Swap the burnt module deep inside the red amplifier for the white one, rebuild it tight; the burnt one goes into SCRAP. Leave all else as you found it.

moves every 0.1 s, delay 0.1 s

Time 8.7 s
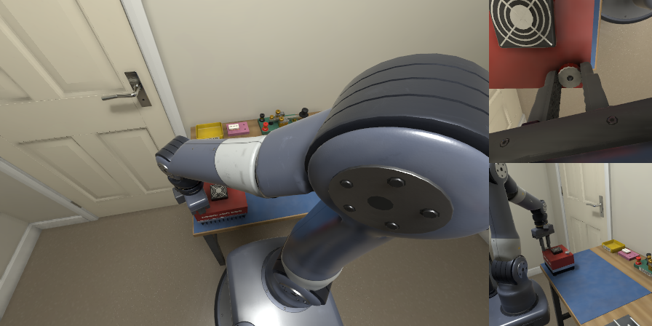C553 R467633308499600500545500411025e527525271

R503500499500440499500
R503500499500441499500
R503500499500440499500
R502500500500439499500
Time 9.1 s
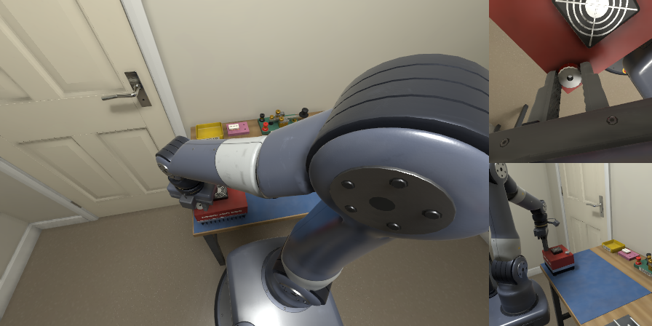C553 R467633308499600500598501480025e527525271

R502500500500440499500
R502500500500444499510
R502500500500464499506
hold
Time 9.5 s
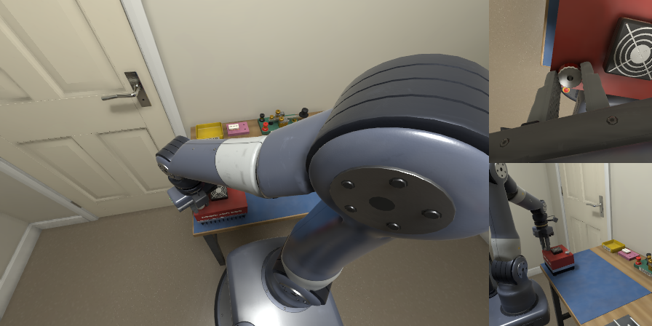C553 R468633308500600500574500568030e527525271

hold
hold
hold
R500499500500525501500
R500499500500550501500
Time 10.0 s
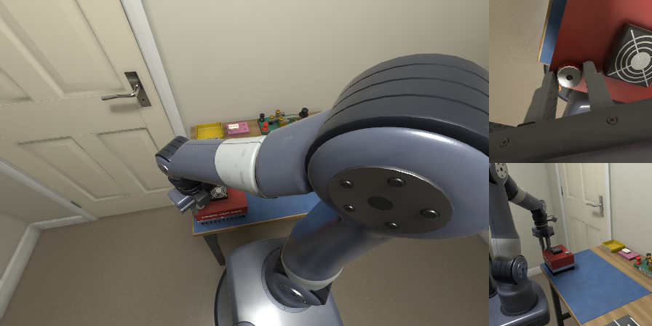C553 R468633308500600500571500571031e527525271

R501500500500559500500
R501500500500559500500
R500500501500560500500
R500499501500560500500
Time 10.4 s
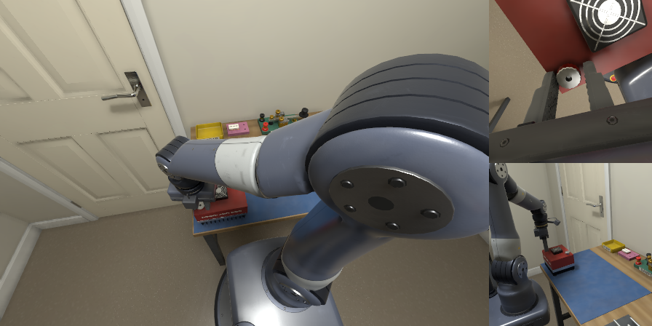C553 R468633308500600500600500498031e527525271

R501500500500560500500
R501500500501560501500
R501500500501560501500
R501499500500561500500
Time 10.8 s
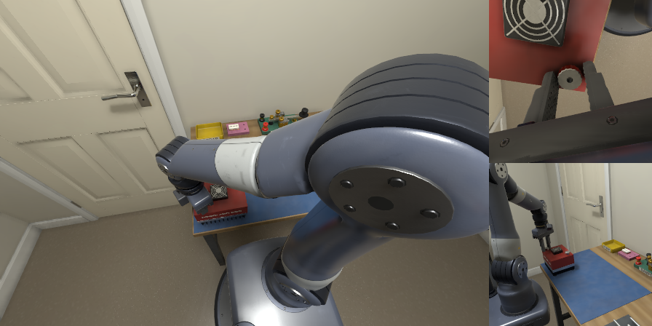C553 R468633309500600500551501414031e527525271

R501499500499560500500
R500500500500560501500
R500500500500559501500
R501500500500560500500
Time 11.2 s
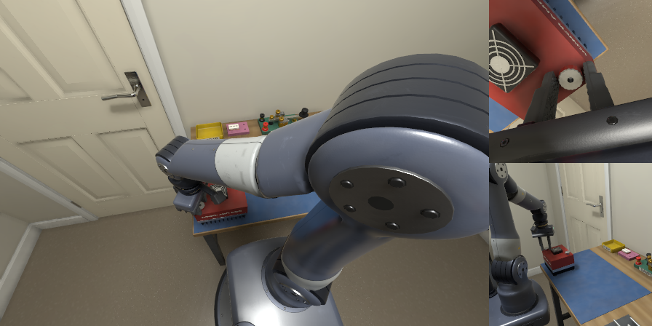C553 R468633308500600500465500406031e527525271

R501499500500560500500
R501499500500561500500
R501500500500561501500
R501500500500560501500
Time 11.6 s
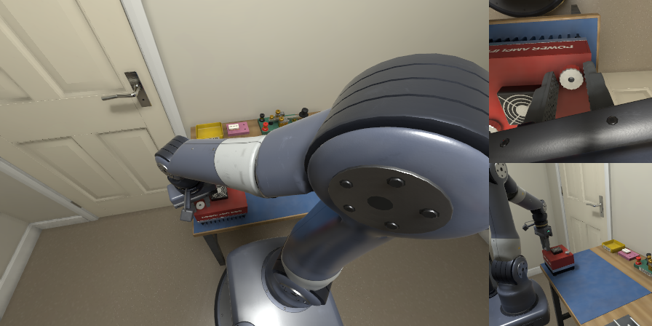C553 R468633308500600500409500459031e527525272

R501500500500560501500
R500499500500560500500
R500499500500560500500
R501500500500560500500
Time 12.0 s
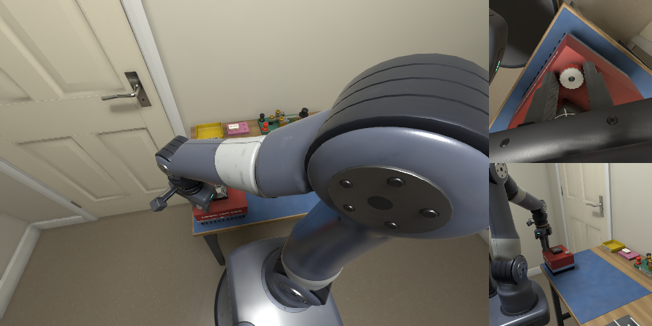C553 R467633308500600500417500555031e527525272

R501500500500560501500
R501500500500560501500
R501500500500560500500
R501500500500556500488
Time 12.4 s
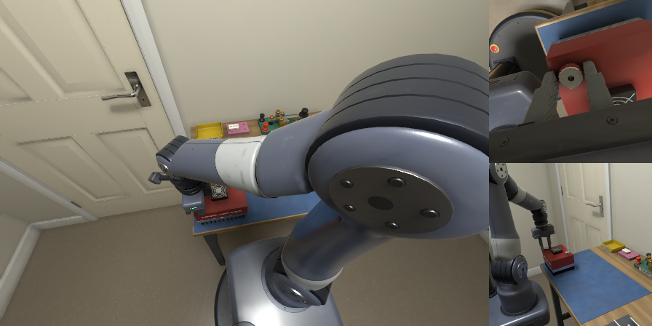C553 R468633308500600500480500598031e527525271

R500499500501535500500
R501499500501513500500
R501499500500502500500
hold
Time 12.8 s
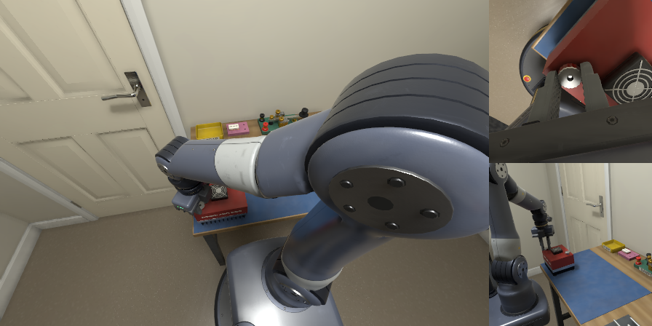C553 R468633308500600500534500594025e527525271

hold
R501499500500475500500
R501499500500450500500
R501499500500441500500
R501499500500440500500
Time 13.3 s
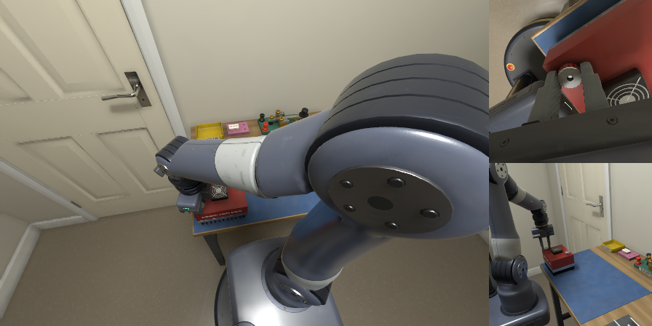C553 R468633309500600500497500600025e527525271

R501499500500440499500
R501499500500440499500
R501499499500440499500
R501499499499441500500
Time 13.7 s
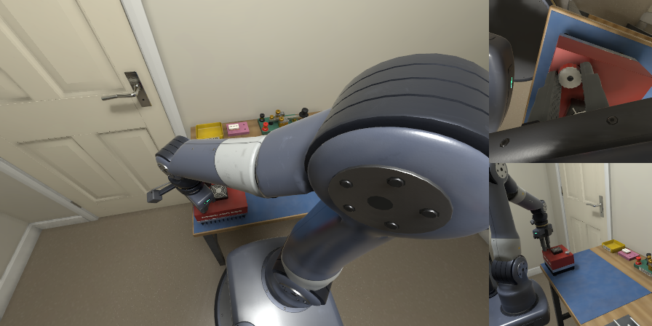C553 R468633309500600500427500569025e527525271

R501499499499440499500
R501499499500440499500
R501499499500440499500
R501499499500439499500
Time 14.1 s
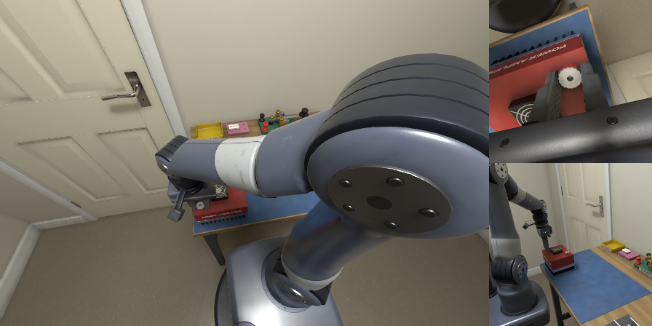C553 R467633309500600500403500476025e527525271

R502499499500440499500
R502499499500440499500
R502499499500441499500
R502499499500439499500
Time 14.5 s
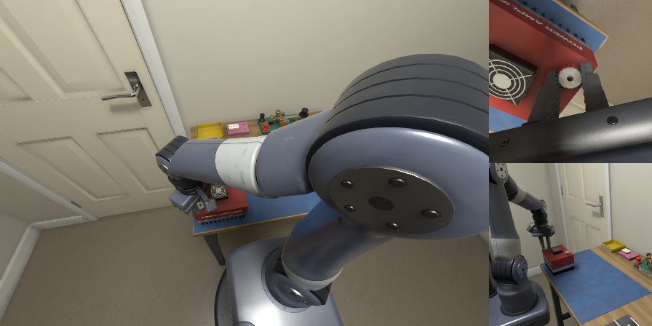C553 R467633309499600500458500409025e527525271

R502499499500439499500
R502499499500440499500
R502499499500441499500
R502499499500440499500
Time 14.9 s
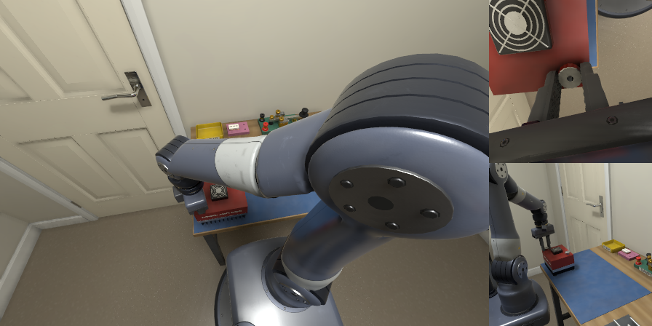C553 R467633308499600500536500407025e527525271

R502499499500439499500
R502499499500440499500
R502499500500440500500
R502499500500440500500
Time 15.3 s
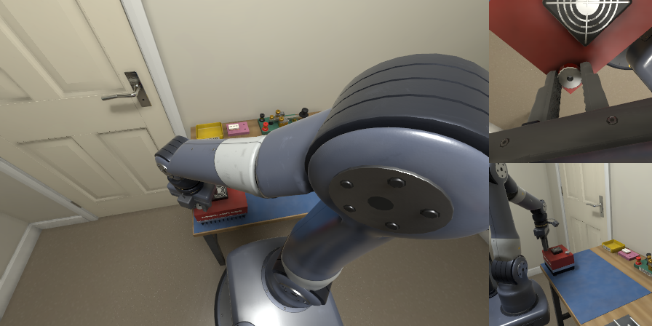C553 R467633308500600500598500480024e527525271

R502499500500440499500
R502499500500444499510
R502499500500465500506
R501499500500487500500
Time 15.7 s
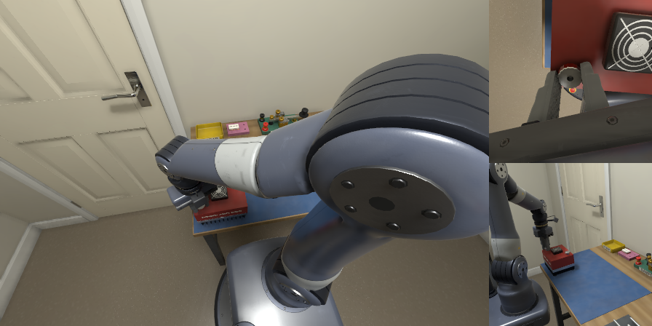C553 R468633308500600500578500563029e527525271

hold
hold
R501500500
hold
hold
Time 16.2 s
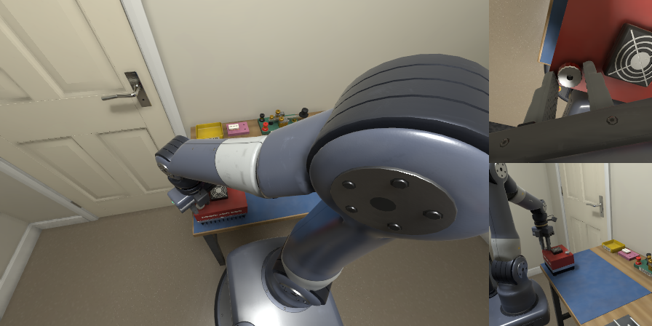C553 R468633308500600500570500571030e527525271

hold
R501500500500525500500
R500500500500550500500
R500500500500559501500
R500499500500559501500
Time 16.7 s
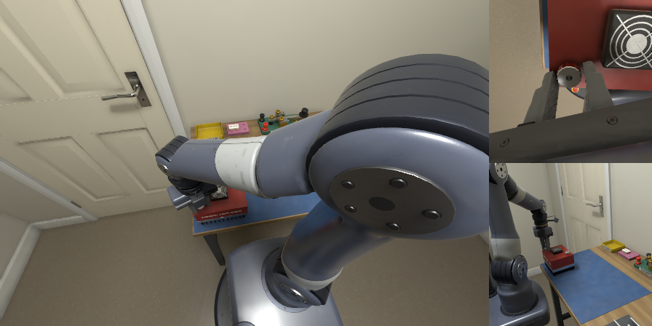C553 R468633308500600500591500541030e527525271

R501499501500560500500
R501499501500560500500
R501500500500559500500
R501500500500561500500
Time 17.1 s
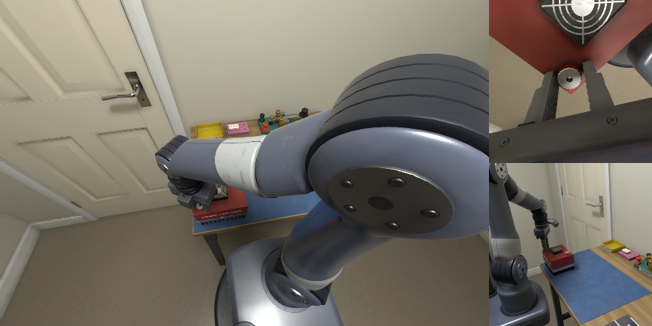C553 R468633309500600500589500455030e527525271

R500500500500560500500
R500500500500560500500
R501500500500559501500
R501499500501560501500
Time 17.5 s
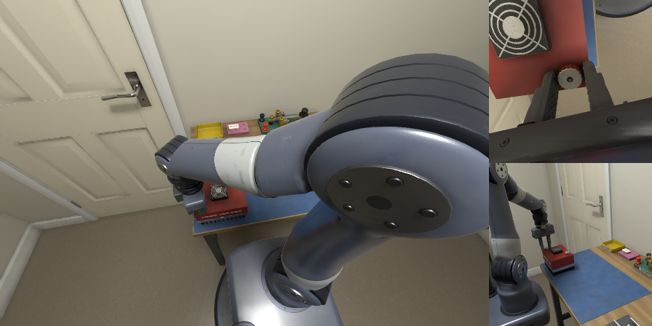C553 R467633308500600500521500402030e527525272

R501499500500560500500
R501500500500560500500
R501500500500561500500
R501499500500560501500
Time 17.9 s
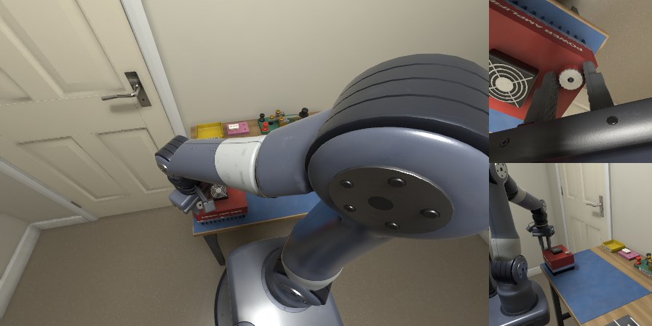C553 R468633309500600500436500423030e527525271

R500499500500560501500
R501500500500560501500
R501500500500560500500
R501500500500559500500
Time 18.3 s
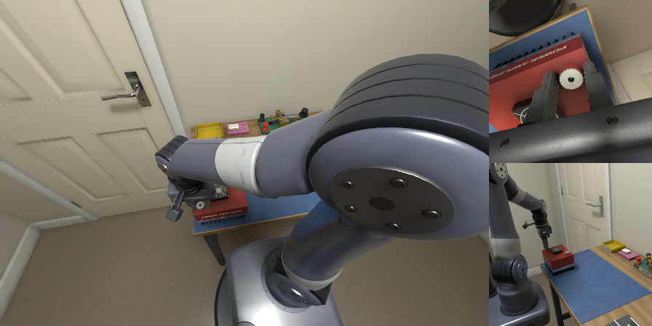C553 R468633308500600500400500491030e527525271

R500500500500560500500
R501499500500560501500
R501499500500560501500
R501500500500560500500
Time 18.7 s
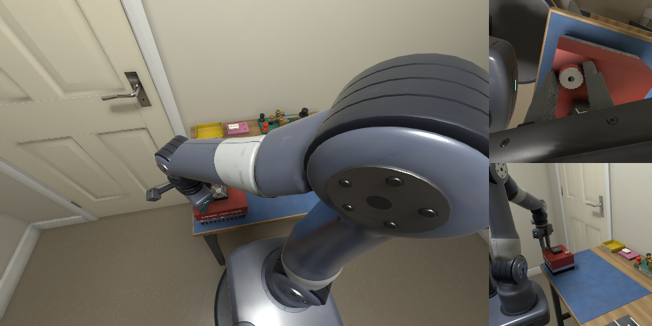C553 R468633308500600500439500580030e527525271

R500500500500560500500
R500500500501555500488
R501499500501536500500
hold
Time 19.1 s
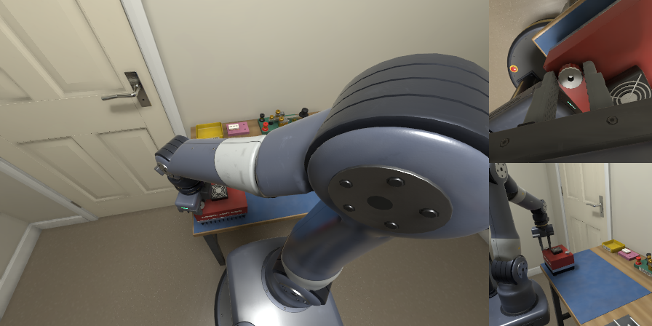C553 R468633308500600500522500598027e527525271

hold
hold
hold
R501499500500475500500
R501499500500450500500
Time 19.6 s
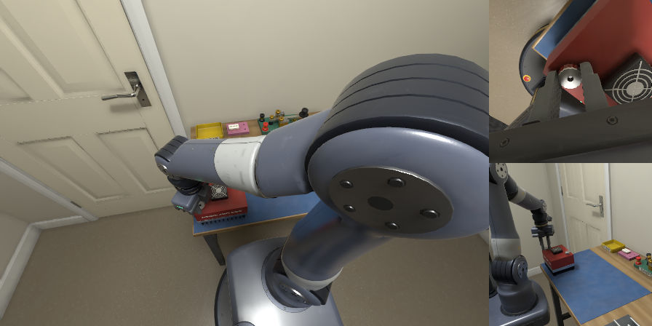C553 R468633309500600500533500594024e527525271

R501499500500441500500
R501499499500441500500
R501499499500440499500
R501499499500440499500
